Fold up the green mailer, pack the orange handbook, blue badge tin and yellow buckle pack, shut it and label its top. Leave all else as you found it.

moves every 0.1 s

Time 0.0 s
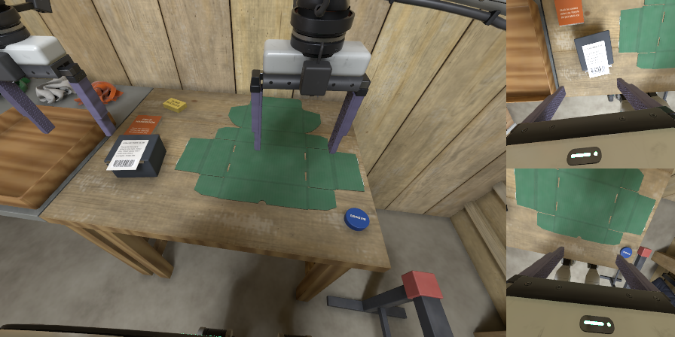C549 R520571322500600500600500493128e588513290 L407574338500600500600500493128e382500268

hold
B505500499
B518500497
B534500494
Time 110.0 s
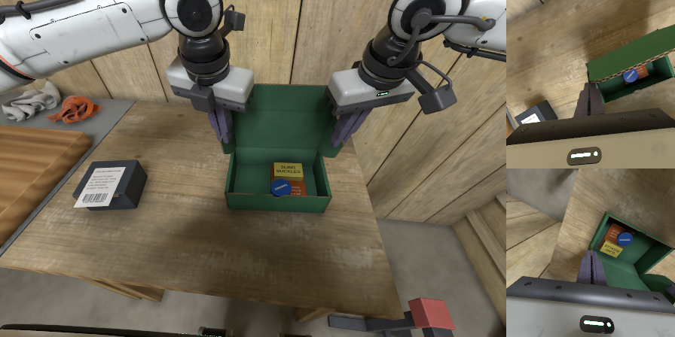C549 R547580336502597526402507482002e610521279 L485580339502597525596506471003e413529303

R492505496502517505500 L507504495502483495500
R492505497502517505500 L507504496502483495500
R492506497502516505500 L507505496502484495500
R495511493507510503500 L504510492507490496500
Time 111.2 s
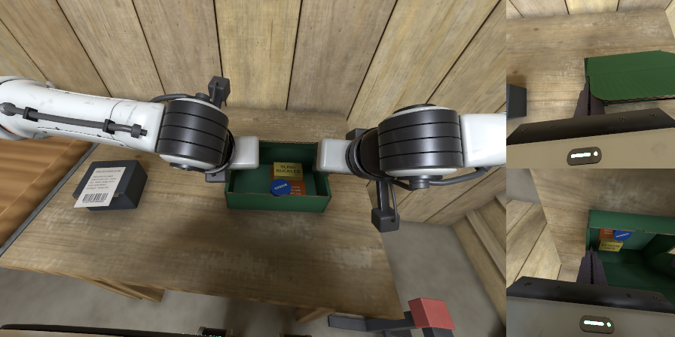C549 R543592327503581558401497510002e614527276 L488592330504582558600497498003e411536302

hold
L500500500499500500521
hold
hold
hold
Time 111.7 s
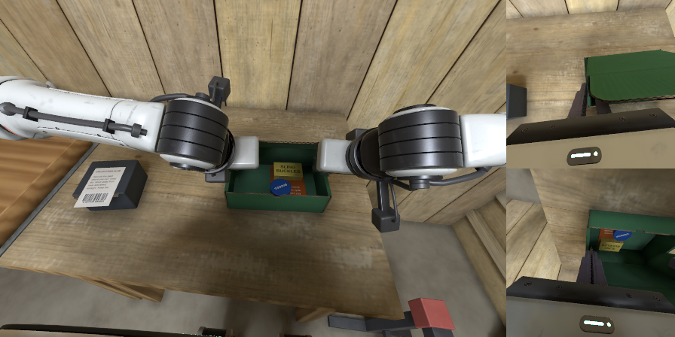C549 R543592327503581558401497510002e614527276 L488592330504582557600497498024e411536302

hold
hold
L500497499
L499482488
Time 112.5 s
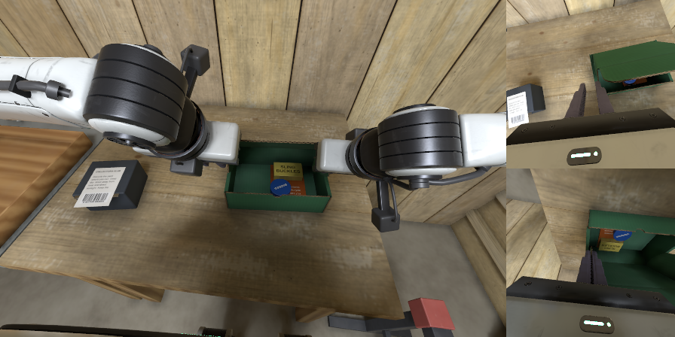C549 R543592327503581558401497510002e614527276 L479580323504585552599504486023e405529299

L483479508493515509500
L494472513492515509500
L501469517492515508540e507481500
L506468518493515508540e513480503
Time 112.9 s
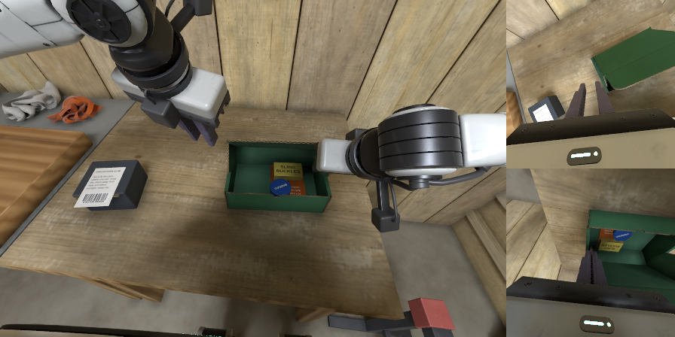C549 R543592327503581558401497510002e614527276 L477568329504591541592513463023e401523296

L510471517494515508540
L518479516493516507540
L526487516493516506540
L531493515494516506540
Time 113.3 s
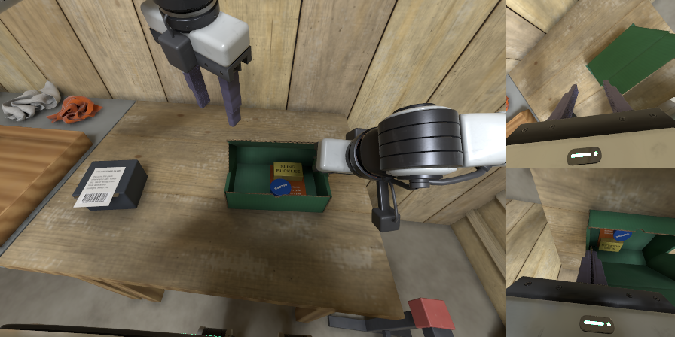C549 R543592327503581558401497510002e614527276 L486559335503595530579517441063e412517300

L535496514494516505540
L535497513494516505540
L533500510494516505540
L526506499497516504524
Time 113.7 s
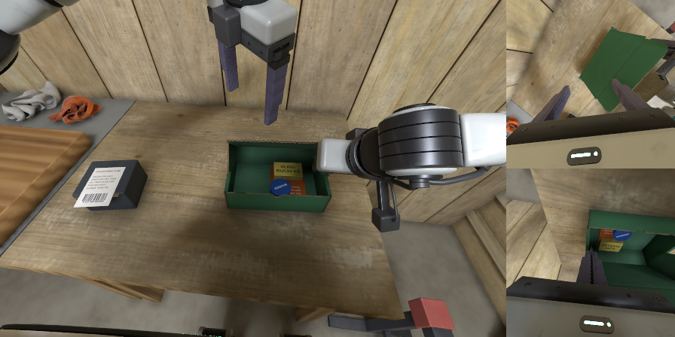C549 R543592327503581558401497510002e614527276 L501559340501598520561515422103e430515304

R500501500499500500522 L517512490500515503500
L508510492501510502500
hold
L500501500
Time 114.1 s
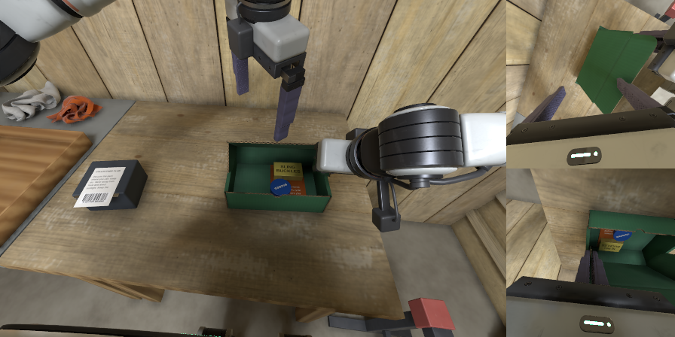C549 R543592327503582558401497510017e614527276 L504562337501598520551517416128e434517305

hold
R499500501
R500497499 L500500500500501500500
R500482488 L504500501500506501500
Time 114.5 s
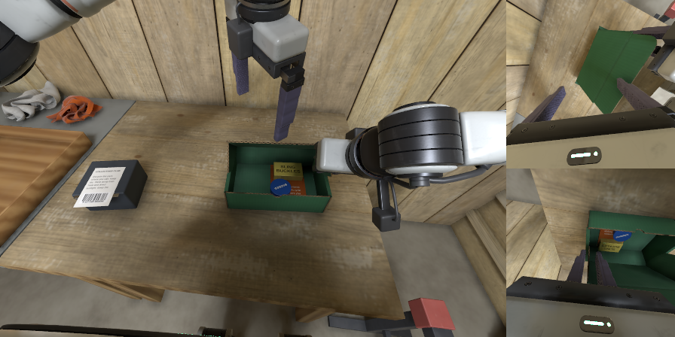C549 R543592326503582557401497510024e614527276 L504562337501598520551517415128e434517305

R502468478500500501500e506481489 L508500502500512502500e507496500
R514475482501500507500 L510500501501515503500
R527490492501500514500 L510499501501515503500
R533498498500500518500 L511500502501514503500
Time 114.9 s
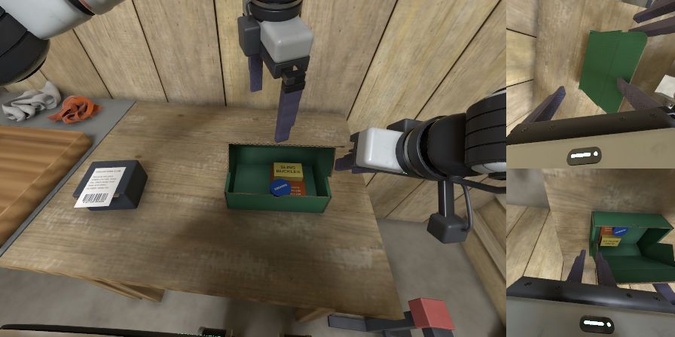C549 R550582320492581558402483510024e625526263 L508562338501598520529519406128e437516305

R531500504499500518504 L510500502500514503500
R522504519497497515500 L509501500500513503500
R513510535493494513506 L508502499500511503500
R507514544491493512500 L508503498501510502500
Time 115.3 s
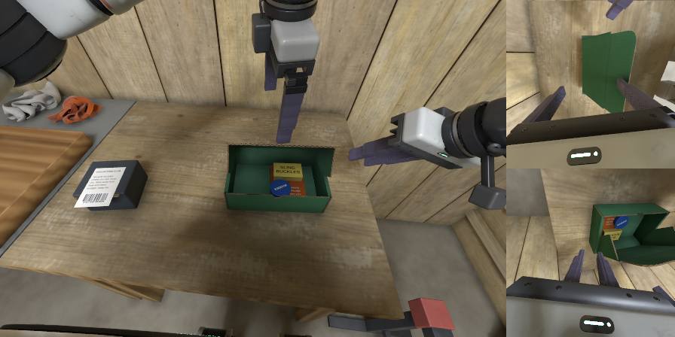C549 R559585330470581551408462507030e634533244 L512562337501598520510520403128e442516305

R505514546490493511503 L507504497501509501500
R504514546490492511500e487503533 L507508494500508501500
R502513546491492511500e483505537 L506513490499508501500
R495515541491493512500e478509541 L505521485498506501500
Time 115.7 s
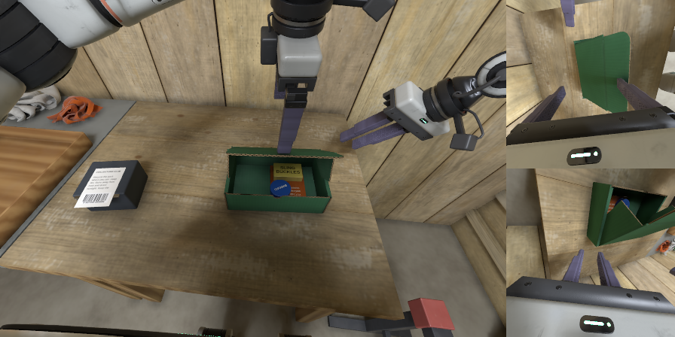C549 R560591350451580534415447504033e629535258 L515566334501598519497519402128e443517305

R485516534491492512503 L502528482498504501500
R471515525491492513500 L501534481496503501500
R461516518491492513500 L499538482494501500500
R455516513492493513500 L498542482493500500500e494520503
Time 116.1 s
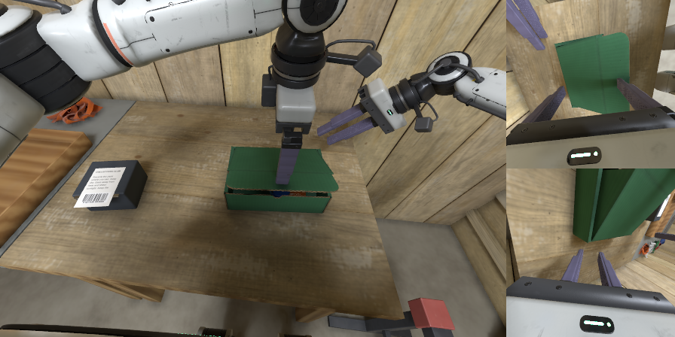C549 R547598360432572516427431503036e616542275 L515581326501599513494513401128e441525307

R452516510492493513500 L498543483493500500500
R453516509492493513500 L499543485
R453516508492493513500 L500542488502500500500
R457519501495496509500 L500534494510500500500
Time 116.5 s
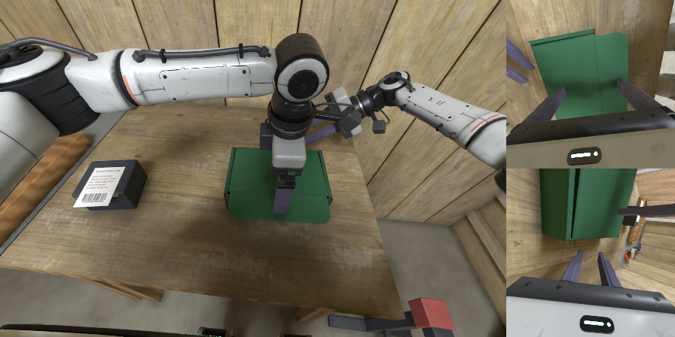C549 R526604363419558500442419505036e596552289 L515599320501599511494511401128e440534307

R464520494 L500523501516500499500
R480513491 L501515509519500499500
R493506492 L501514514519500499500
R501502496 L500512511518500499500
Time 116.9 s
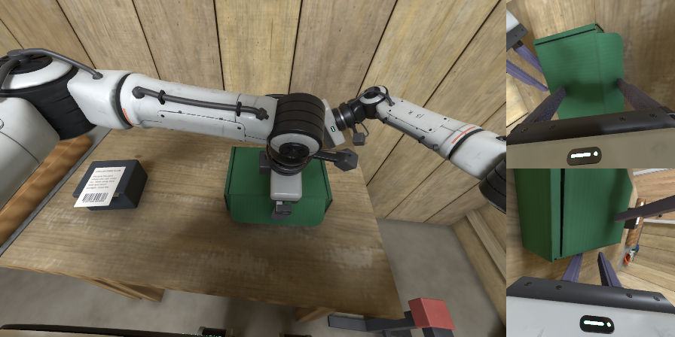C549 R518609360418557500443418505036e594557289 L515604322502594533494533406128e439536308

L500511505517499499500
R501501501 L499513496516499499500
L499508483512500500500
L498502479502500501500
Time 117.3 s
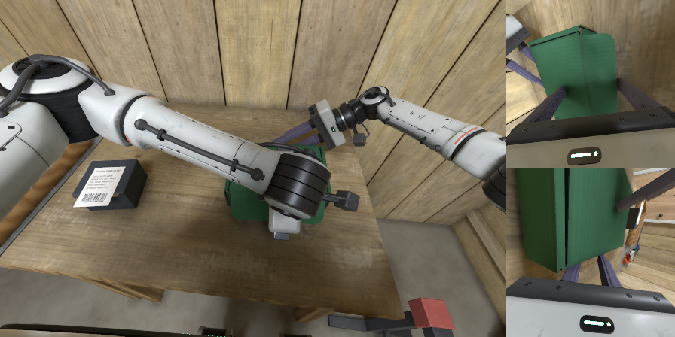C549 R518609360418558500443418505036e594557289 L515608317503586551494551414128e442537308

Re500500499 L499492484492499501500e499494500
L499484491485499501500
L500481497483500501500
L500488500489500500500
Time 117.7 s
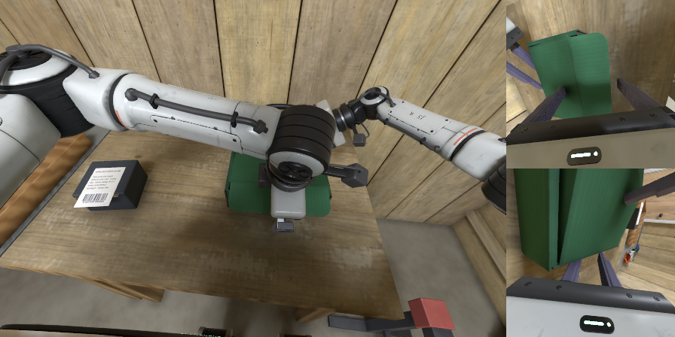C549 R518609360418558500443418505036e594557289 L514601314502595532495532406128e440535308

L500496500496500500500
hold
hold
R501500499 L500497501495501500500
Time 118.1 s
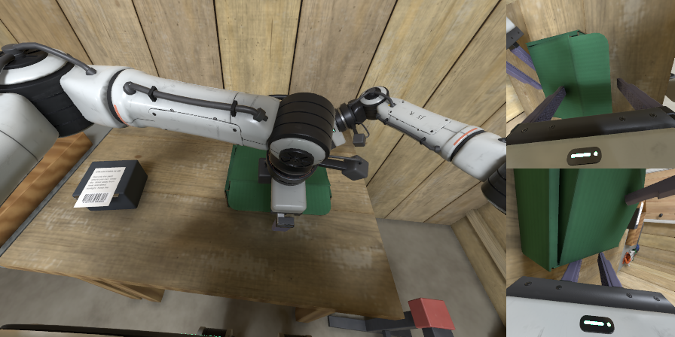C549 R518609360418557500443418505036e594557289 L514601314502595530494530405128e440534308

R502500498500501500500 L500495502489501501500
L500494503486501501500
L500494504487501501500
L500497510491500500500
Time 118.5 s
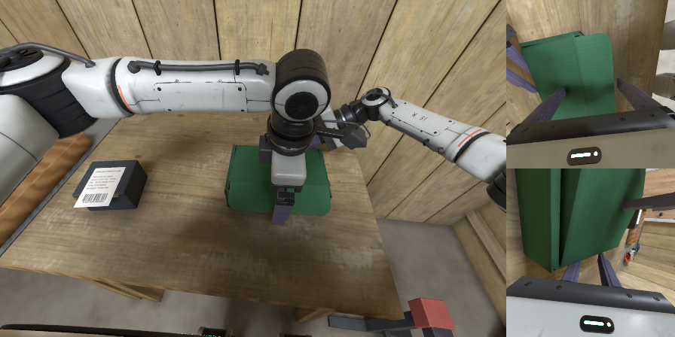C549 R519609359418558501443418506036e596557288 L514599315501599513492513401128e439535308

L501501516497500500500
L501499519505500500500
L502496522510500499500
L502498533504499500500
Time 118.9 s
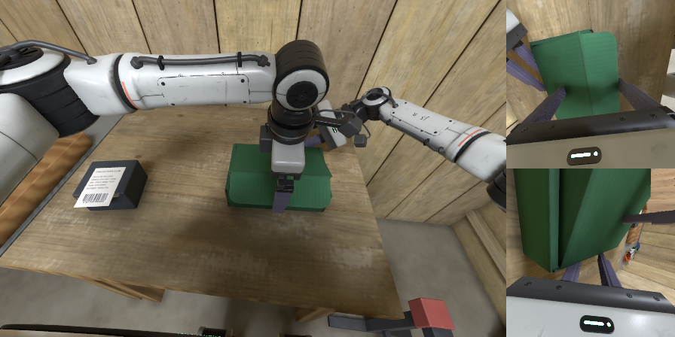C549 R519609361418558503443418506036e596557288 L515597323501599516492516402128e439535308

L502501539494499500500
L500505530493499501500
L499506514
L500503503500500500500
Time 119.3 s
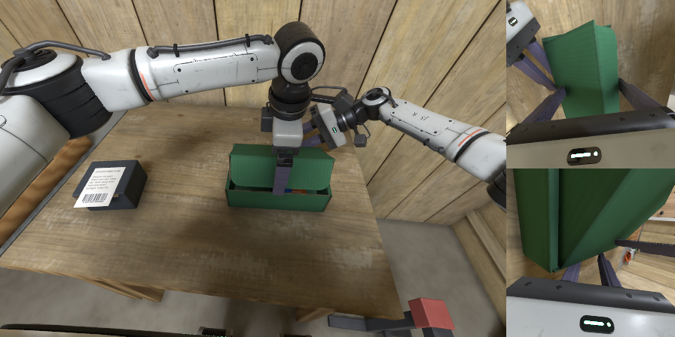C549 R519609360418558502443418506036e596557288 L516597332501600509493509401128e443535308

hold
hold
L500499501504500500500
L500496501509500500500e496493500
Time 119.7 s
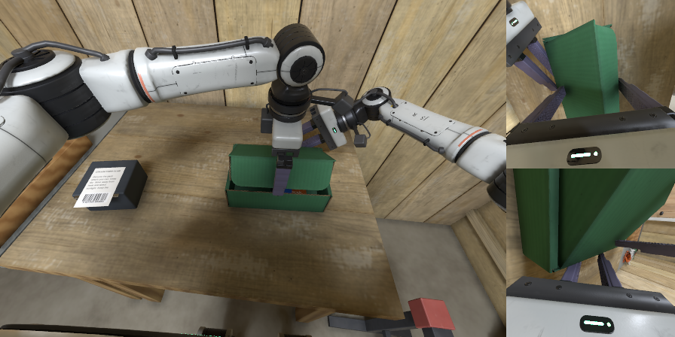C549 R519609360418557502443418506036e596557288 L516597332501599513492513401128e442535308

L501494500511500499500e495491500
L501494500510500499500e495493500
L500497501506500499500e498496500
hold
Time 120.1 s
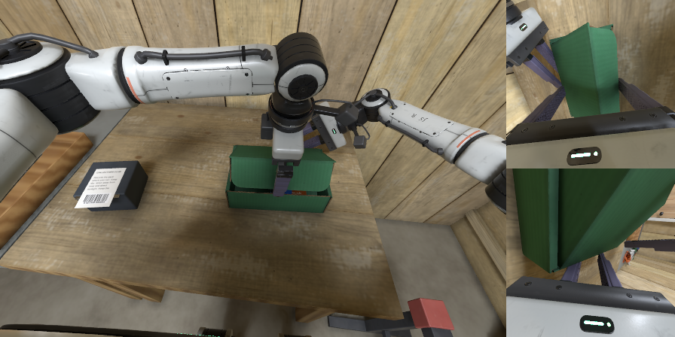C549 R519610360418557502443418506036e596557288 L516596332502597524493524403128e440533308

L500500501501500500500
L500499501501500500460
hold
hold
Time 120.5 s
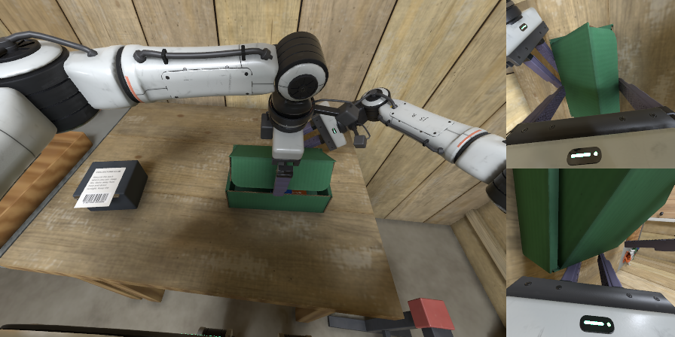C549 R519610360418558502443418506036e596557288 L516596332502597524493524403128e440533308

hold
hold
hold
L500503498
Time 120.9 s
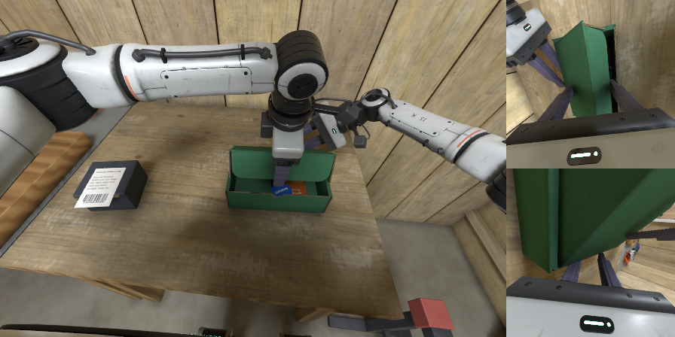C549 R519610359418558501443418506036e596557288 L516595333502597526493526404089e440532308

L500505499495500501500
L500508499490500501500
L500512500488501501500
L500515499487501501500
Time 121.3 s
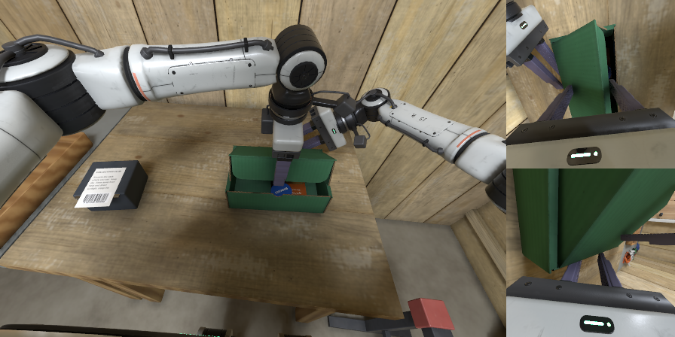C549 R519610359418558501443418505036e596557288 L516596333502598518493518402089e441534308

L500513496488500501500
L500510496490500501539
L500508497493500501500
hold
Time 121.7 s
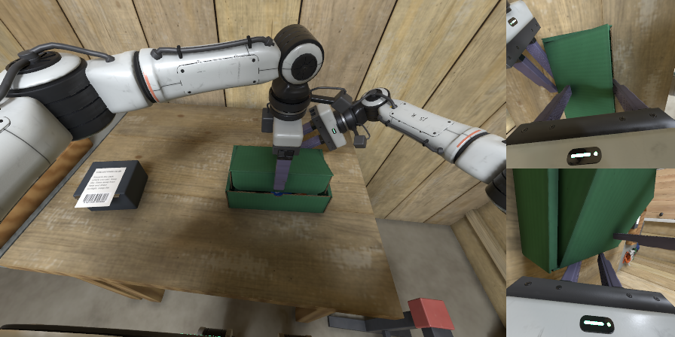C549 R519610360418558501443418505036e596557288 L516599332501600507493507401097e443536308

hold
hold
L500500499
R502499501 L500501499499500500500
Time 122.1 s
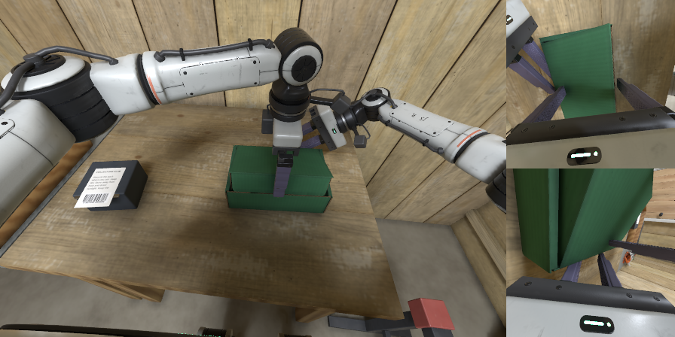C549 R519610359418558501443418505036e596557288 L516600332501600505493505400127e444537308

R508495504 L499502497494500500500
R516490508500501500500 L499503495489500501500
R524485509 L499507493486501502500
R527483509 L499509494486500501500
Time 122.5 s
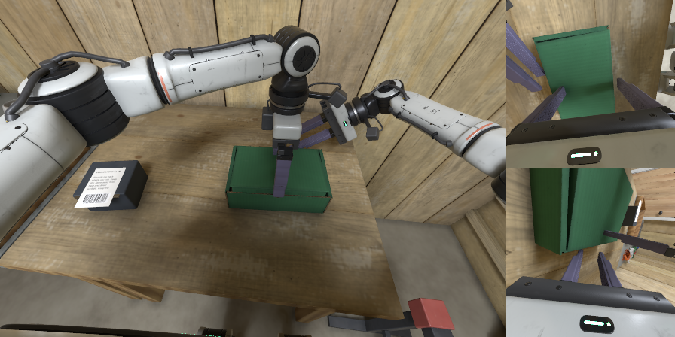C549 R527605362418558502443418506036e596555288 L516601331499600491492491401128e447538307

R518488506 L500507495490500501500
R506496502
hold
hold
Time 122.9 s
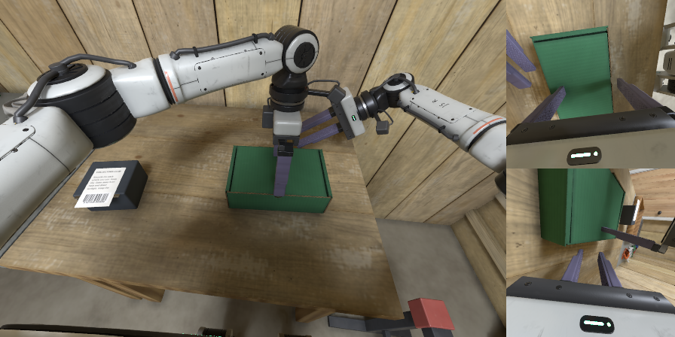C549 R530603363418557502443418506036e596553289 L516601331499599487493487401128e449539307

R497478499 L499492496502500500500
R495459498500500499494 L496480497508500499492
R493462497502501493500 L478478503510501497500e463486501
R491479496503503487487 L459486507509501495485e445492499
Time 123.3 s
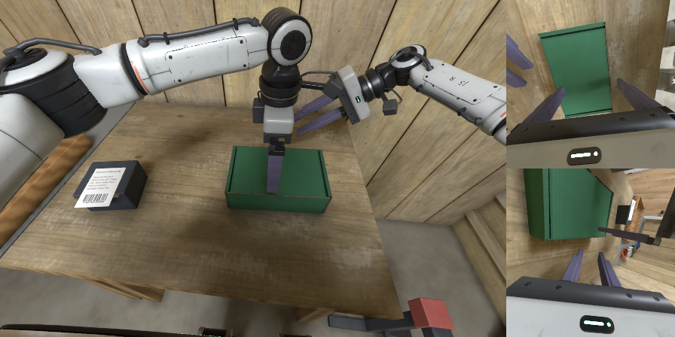C549 R527589362423563504437422505036e600546288 L510594331502600500491500400127e440535308

R489488496504504484500e509469497 L449492510509501495500e434497493
R488491495505503483479 L448493510510502495480e437498488
R487492494505503482500 L449492510510502495500
R487492493504504482493 L449492510509501495492
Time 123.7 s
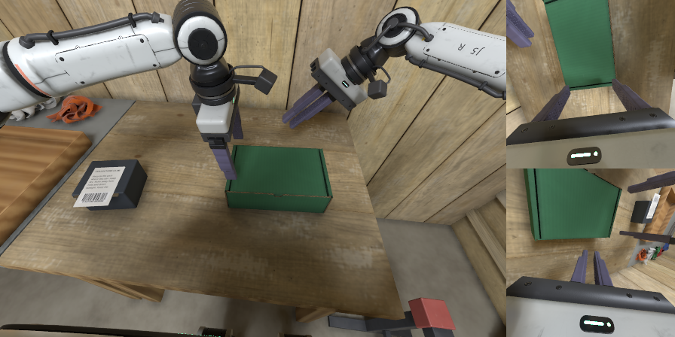C549 R522585360442581512419441505007e601533287 L487590336511598515490516402096e413533303

R487491494505504483500 L449493510509501494500
R487491494505503483493 L449493509509502495492
R486491494504503482500 L449492509510501495500
R488491495504504483500 L449492510510501495492
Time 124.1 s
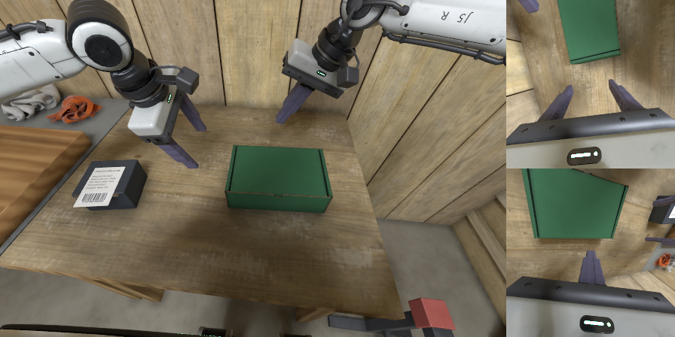C549 R517581358463591520408461506000e594519289 L468587339519594528490530405088e389536289

R493495496503502490500 L449492510510501495500e457502454
L450492509510501495492e461500450
R501501500500500500500 L450493506510502494500
R500500500 L450495501511502494490
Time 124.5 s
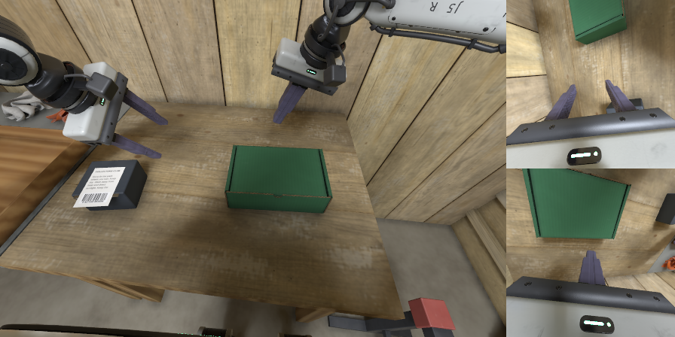C549 R516580357472593523405469507000e590515290 L443583343529586543491547412063e371537267

L452498490512501494500
L457502478512501494491
L465507468512501494500
L473510461511501495492
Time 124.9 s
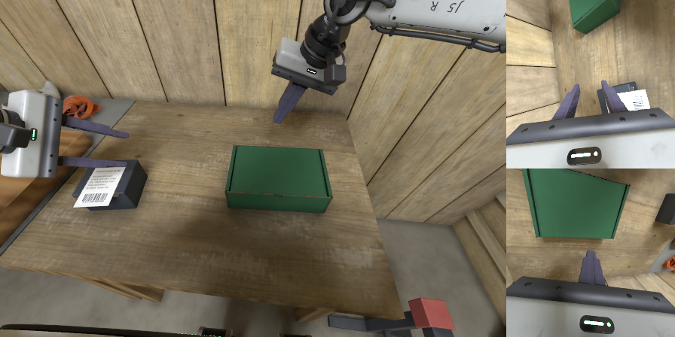C549 R516580357471593523405469506000e590515290 L426585332537574557495563422045e362536234

L478512457511501495500
L479512456511501495493e515488422
L479512455510501495500e523499427
L479511456510501495492e530515428
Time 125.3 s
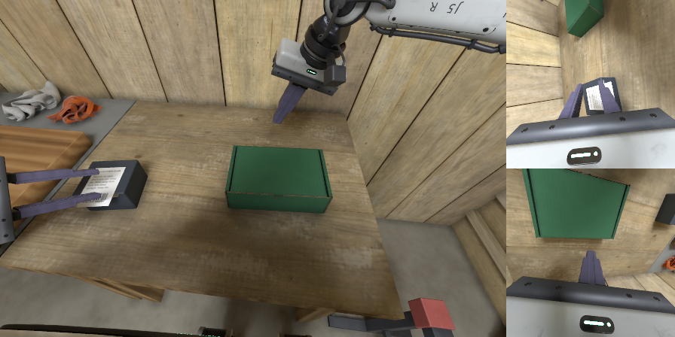C549 R516580357471593523405469506000e590515290 L417590313542561567499575433030e368531201

L478512456510501495500
L481511458510502496500
L490507474506502497500
L498503491502501499500
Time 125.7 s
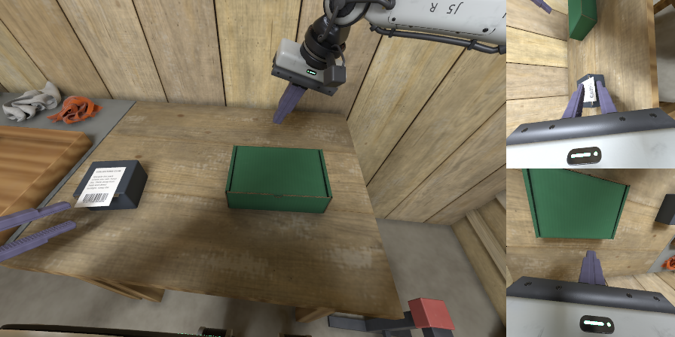C549 R516580357471593523405469506000e590516290 L411594299547549574504582443030e384546176

hold
hold
hold
hold
hold
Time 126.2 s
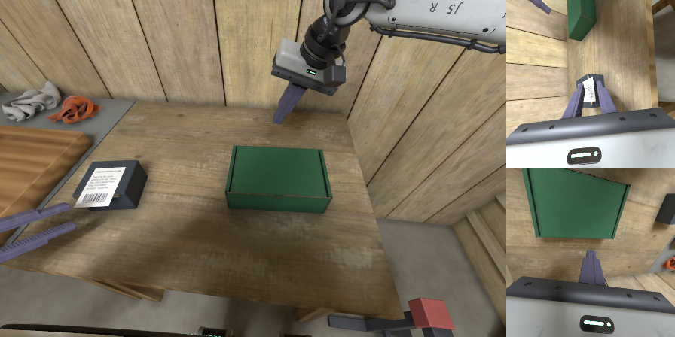C549 R516580357471593523405469507000e590515290 L411594299546549573503582443030e385546176

R499500499
hold
hold
hold
L499510512
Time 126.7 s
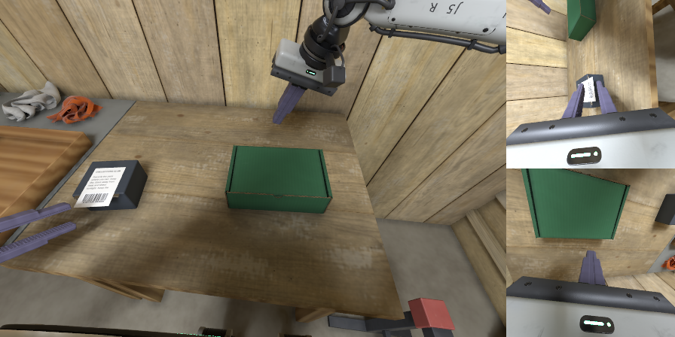C549 R515580357471593523405469506000e590515290 L411594299546550573503582443030e385546176

L498519523
L498518524
L499510518
L500506515
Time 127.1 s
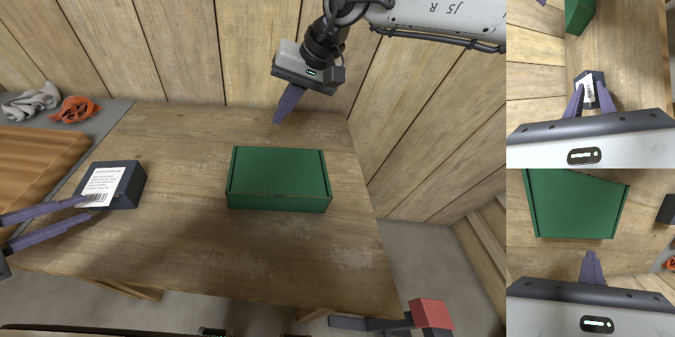C549 R515580357472593523405469506000e590515290 L410600307547549573503582443030e377548186

L499505514
L499503509
L500501503
hold
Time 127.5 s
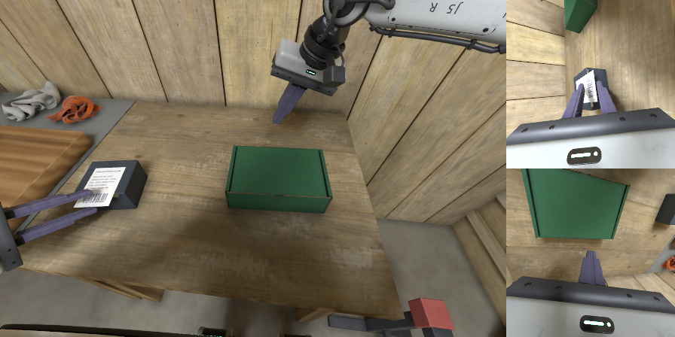C549 R515580357472593523405469506000e590515290 L410602312547549573503582443030e374549190

L500500500500501500470
L500500500
L500500500500500500500
hold
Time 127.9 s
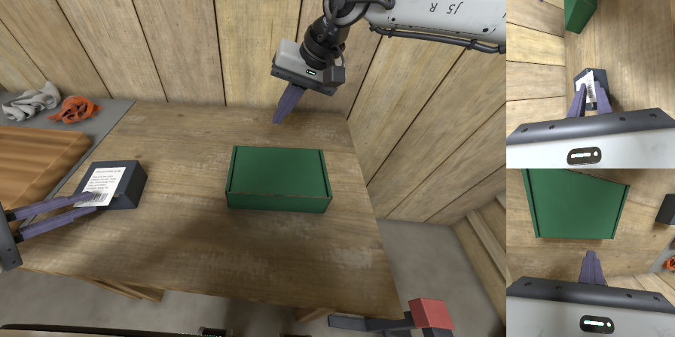C549 R515580357471593523405469506000e590515290 L410602312547549573503582443020e374549191

hold
hold
L500509497
hold
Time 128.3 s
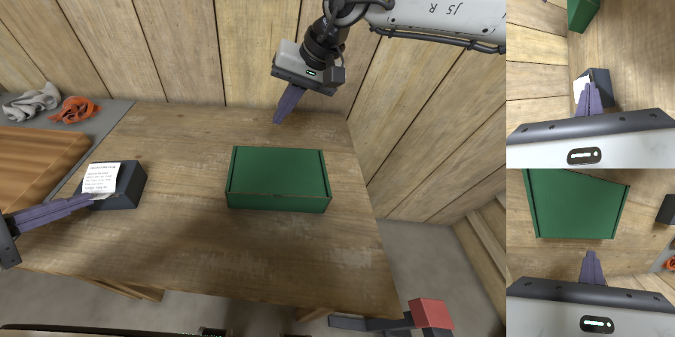C549 R515580357471593523405469506000e590515290 L410600313547547575503584446000e374550190

hold
L500500498
L500491499
L500482500
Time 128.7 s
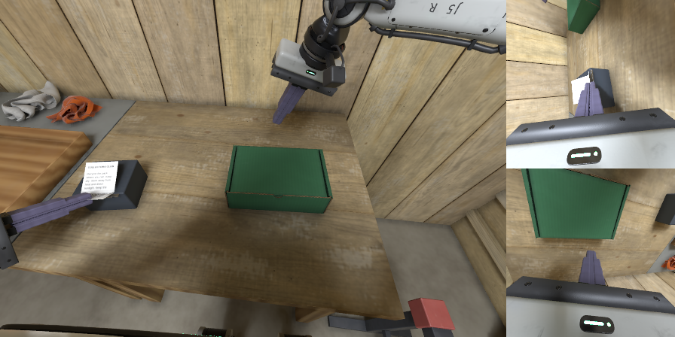C549 R515580357472593523405469507000e590515290 L410598313547549574503583444000e374548190

L500477501
L500474500
L500471499
L500470497
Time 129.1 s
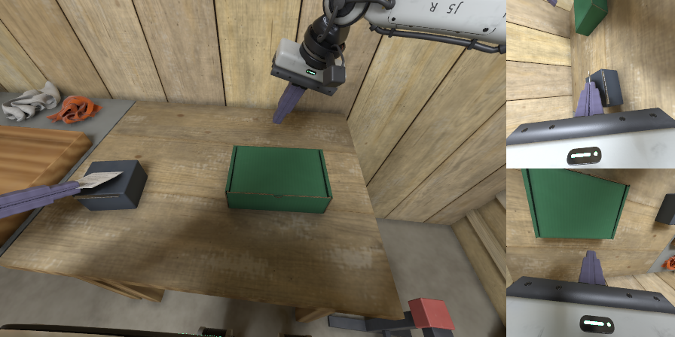C549 R515580357471593523405469506000e590515290 L410589313547550573503582443000e374544189

L504471500
L519484512501501500500
L535499524502501500500
L540505527503501500500
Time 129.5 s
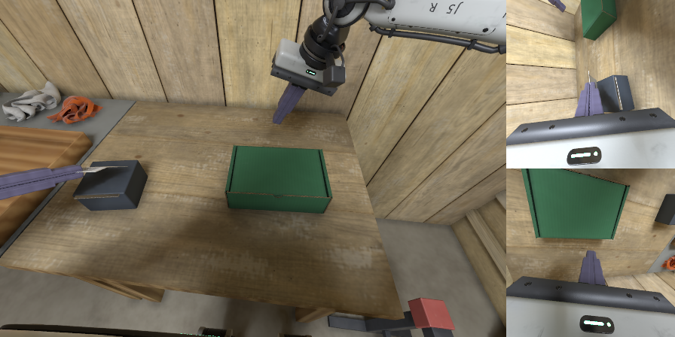C549 R515580357472593523405469506000e590515290 L418580317547549573502582443000e370539195

L537504525503501500500
L534503522503501500500
L533503520503501499500
L531503519502501499500
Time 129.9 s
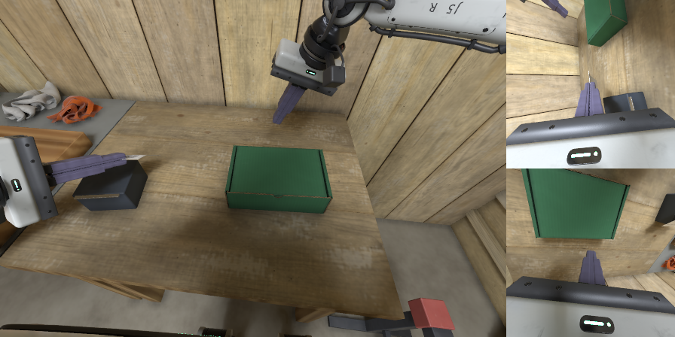C549 R515580357472593523405469507000e590515290 L433582327549546574501585447000e364533214

L530502520502501500500
L533503523502500500500
L538504526503500500500
L542504529503501500500
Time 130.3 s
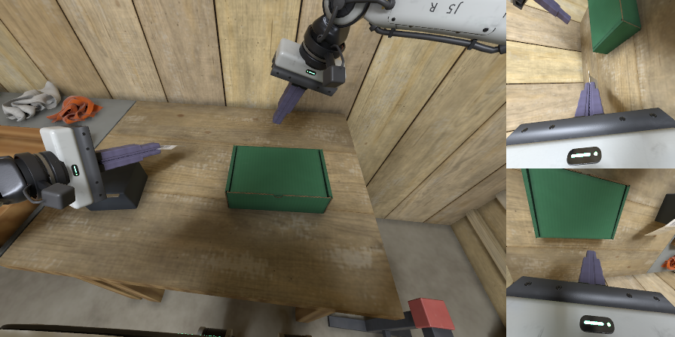C549 R515580357472593523405469507000e590515290 L449583337550544575500586449000e362539235

L543504530503501500500
L544505530503501500500
L546505530503501499500e525503564
L547504528504501499500e530506559
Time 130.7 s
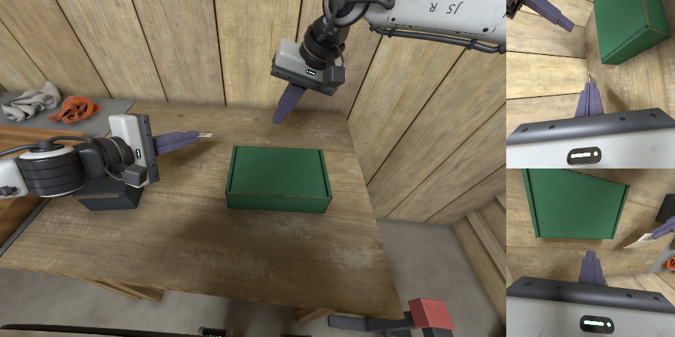C549 R515580357472593523405469507000e590515290 L468586350552540575499588453000e370539264

L548503523504501500500
L549503511503501500500
L550501497504501500500
L546499480504501500500
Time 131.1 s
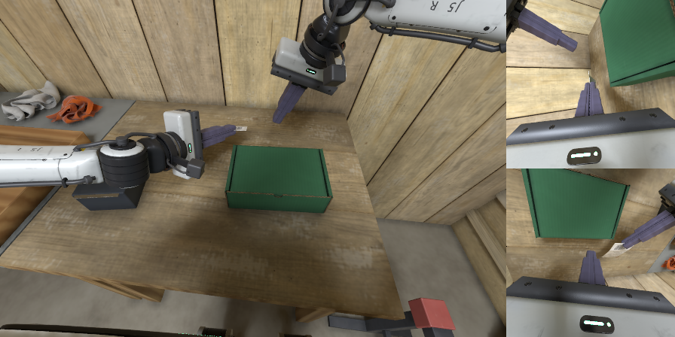C549 R515580357472593523405469507000e590515290 L490586355554536576498591459000e384543284

L541497468503501500500e526512523
L537496461503501500500e527512521
L536496459503501500500e530515521
L535496458503501500500e536515522
